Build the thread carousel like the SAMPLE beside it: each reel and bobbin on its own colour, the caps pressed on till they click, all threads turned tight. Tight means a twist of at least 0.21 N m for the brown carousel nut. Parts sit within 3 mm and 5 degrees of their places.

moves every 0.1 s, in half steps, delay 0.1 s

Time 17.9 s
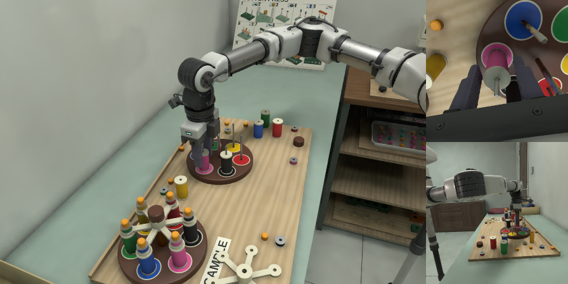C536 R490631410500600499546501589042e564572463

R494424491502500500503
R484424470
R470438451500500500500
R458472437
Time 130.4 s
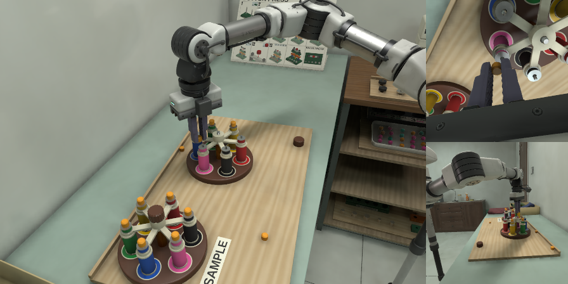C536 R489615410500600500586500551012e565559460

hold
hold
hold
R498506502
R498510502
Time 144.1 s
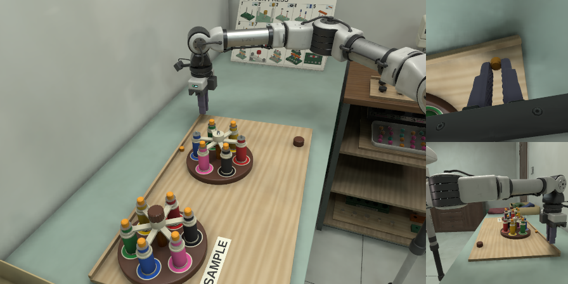C536 R490633476500600499533501594013e580576474

R497418431
R494434416
R494450405
R495472399
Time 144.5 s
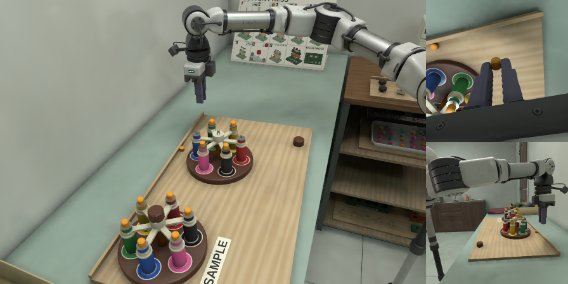C536 R489616461500600499533501594013e579567472

R494490395
R494500391
R494502393
R494504403
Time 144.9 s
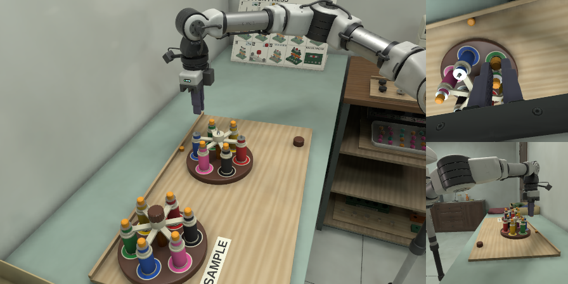C536 R488614439500600499533500594013e574564469

R495506420
R497508450
R498506478
R499504494
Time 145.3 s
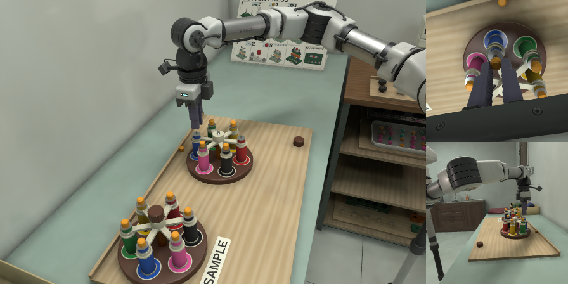C536 R487615424500600499533500594013e568564464

R500502498
R500502500
hold
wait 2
R500504502
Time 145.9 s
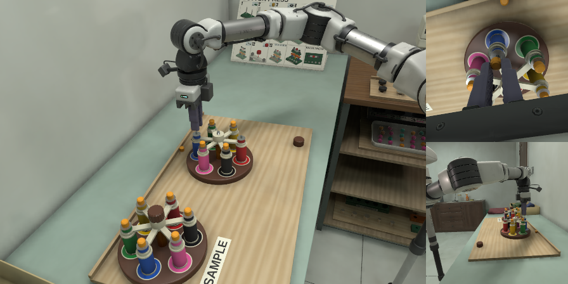C536 R487615424500600499533501594013e568564464

R500508502
R500514502
R502520500
R500518500
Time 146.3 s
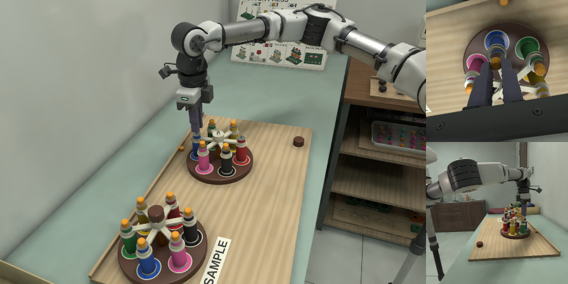C536 R487618424500600499533501594013e568565465

R498514502500500500513
hold
hold
hold
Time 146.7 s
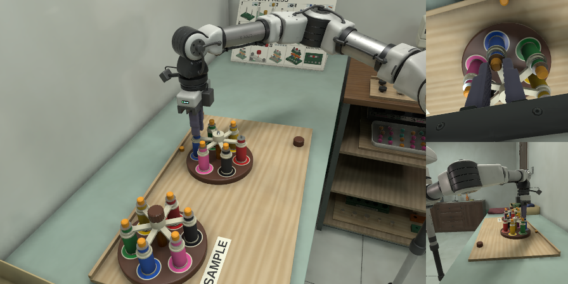C536 R487620424500600499533501594024e568566465

R500500500
hold
hold
R500484500
R498470500500500500503
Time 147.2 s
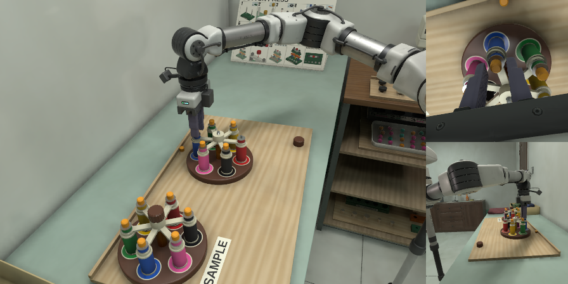C536 R487620424500600499533501594026e568566465

R488470510
R474486523
R458522538
R448558548
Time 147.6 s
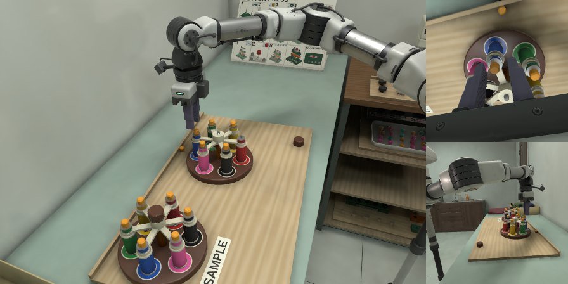C536 R483615428500600499533501594029e567564464

R453582543
R465584531
R481564518
R493538507
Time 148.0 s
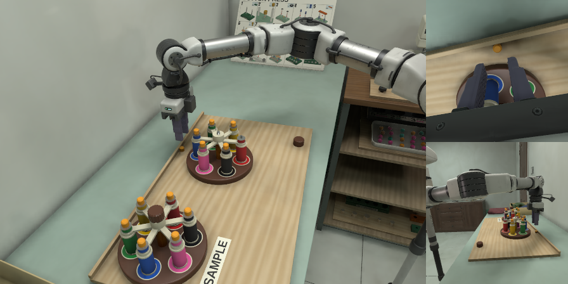C536 R475632435501600499533501594029e562572461

R498516500
R500506500
hold
hold
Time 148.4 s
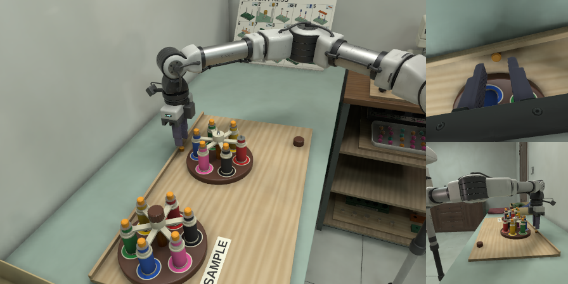C536 R474635436501600499533501594029e561575461

hold
R502506498
R504512497
R504526499
R502534500
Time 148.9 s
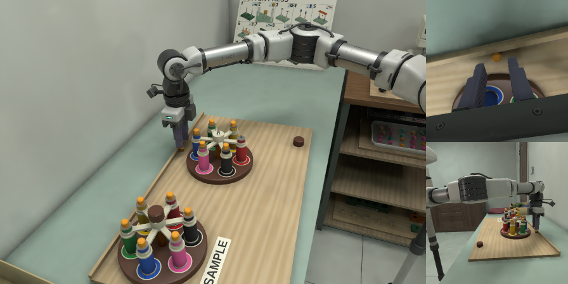C536 R475637435500600499533501594029e562575461

R500532500
R500520500
hold
hold
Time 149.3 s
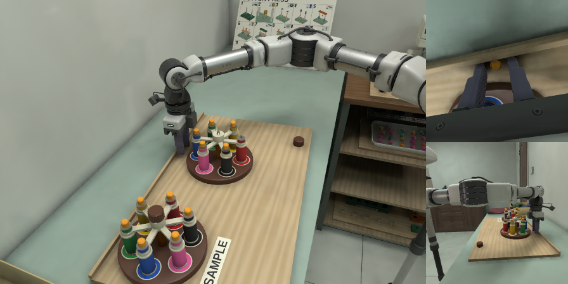C536 R475642435501600499533501594029e562578461

R500500500500500500471
hold
hold
hold
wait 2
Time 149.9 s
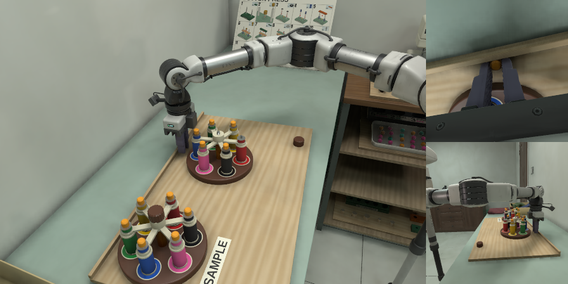C536 R475642435501600499533501594013e562578461

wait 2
R500486500
R500466500
R502434500
R504412497
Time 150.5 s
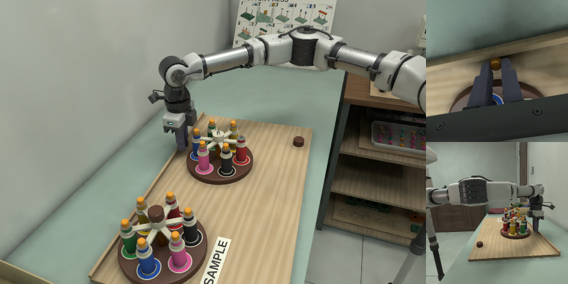C536 R475639435501600499533501594013e562577461

R517402491
R534406483
R558424475
R577444465
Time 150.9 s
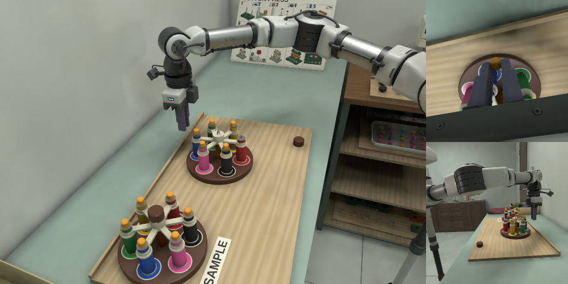C536 R478620434500600499533501594013e564567462

R588472461
R596492457500500498500
R598502457
R597504455
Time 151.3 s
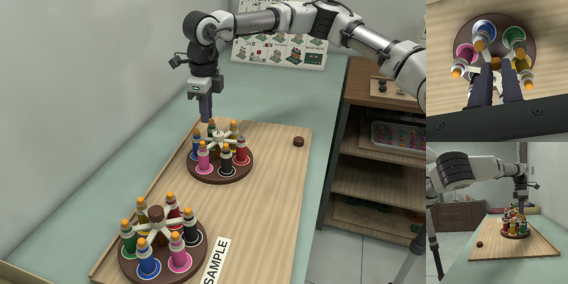C536 R496612426500600500533500594013e575562469

R586510461
R571516468
R545520479
R521518490
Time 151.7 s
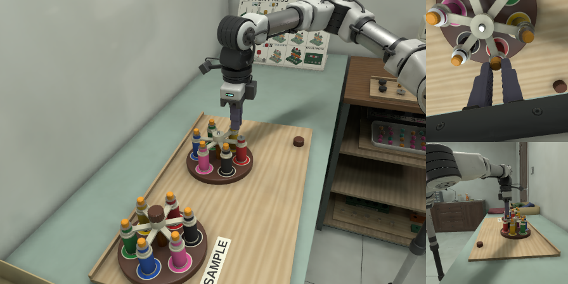C536 R514613418500600500533501594013e585561474

R506510497
R502504500
hold
hold
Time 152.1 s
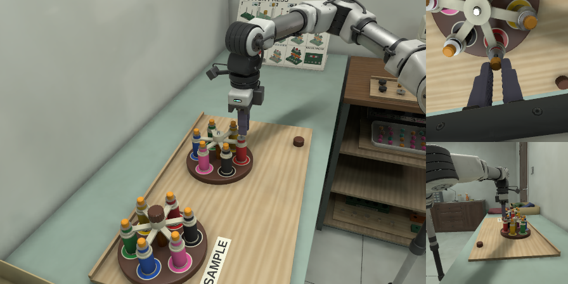C536 R517615417500600499533501594013e586562475

hold
R498504500
R498508500
R498514500
R498518500
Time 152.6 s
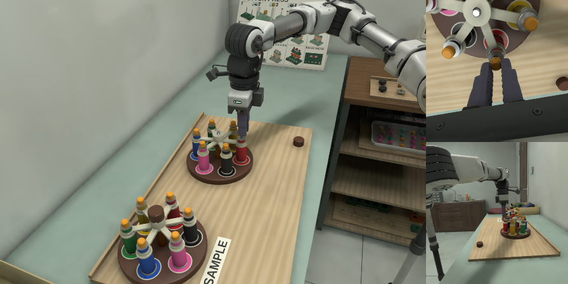C536 R516617417500600499533501594013e586562475

R500514500
R500510500500502500513
R498506500
hold
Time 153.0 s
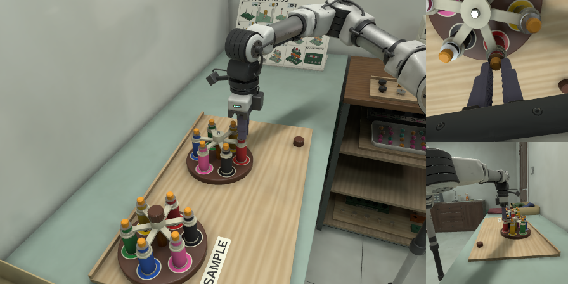C536 R516619417500600499534501594013e586564475

hold
R500502500
hold
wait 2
R500492500
